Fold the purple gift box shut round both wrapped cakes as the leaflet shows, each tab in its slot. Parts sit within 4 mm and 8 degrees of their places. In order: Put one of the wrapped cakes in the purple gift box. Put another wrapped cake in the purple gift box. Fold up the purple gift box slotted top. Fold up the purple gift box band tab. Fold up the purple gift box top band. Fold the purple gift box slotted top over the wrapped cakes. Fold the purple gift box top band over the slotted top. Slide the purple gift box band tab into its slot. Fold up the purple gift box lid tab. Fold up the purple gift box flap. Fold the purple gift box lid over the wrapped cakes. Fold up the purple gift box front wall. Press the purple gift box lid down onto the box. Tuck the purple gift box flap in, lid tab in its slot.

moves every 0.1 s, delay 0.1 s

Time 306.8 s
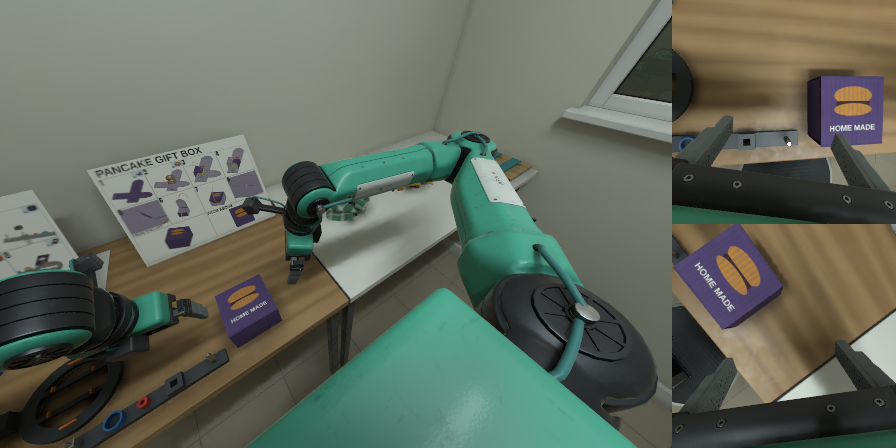C543 R473606332472596510485485598110e572559366 L423608292495595532591491541110e351547221

hold
hold
hold
hold
hold
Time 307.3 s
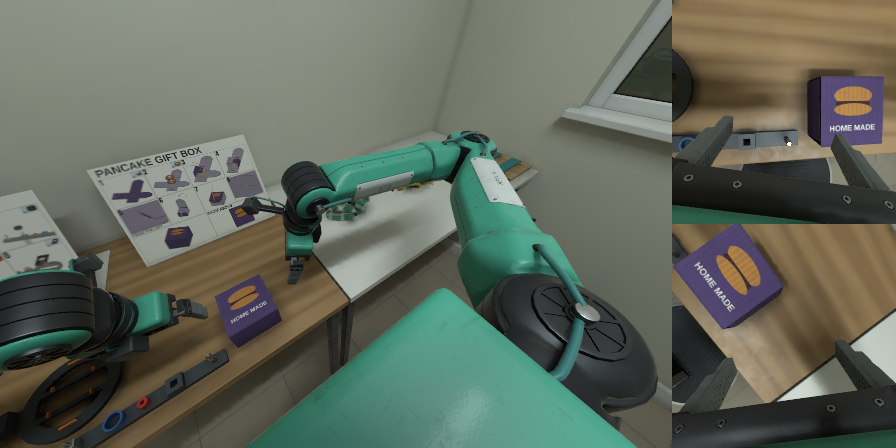C543 R473606332473596510485485598110e571559366 L423608292494595532591491541110e350547221

hold
hold
hold
hold
hold
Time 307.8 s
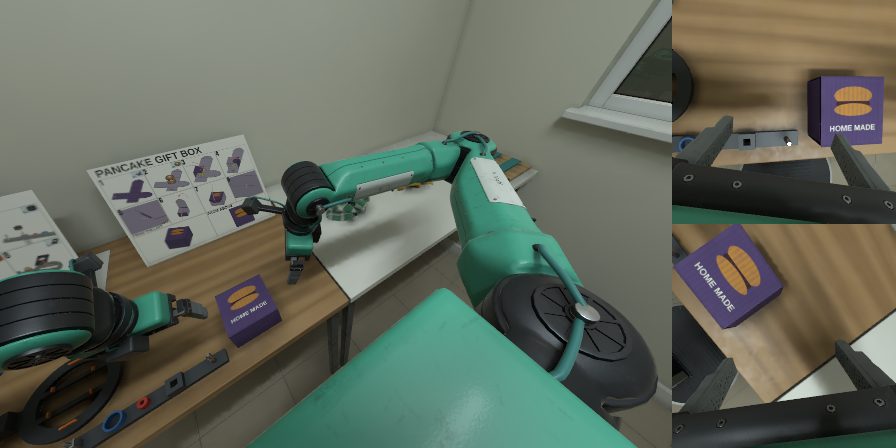C543 R473606332473596510485485598110e571559366 L423608292494595532591491541110e350547221

done
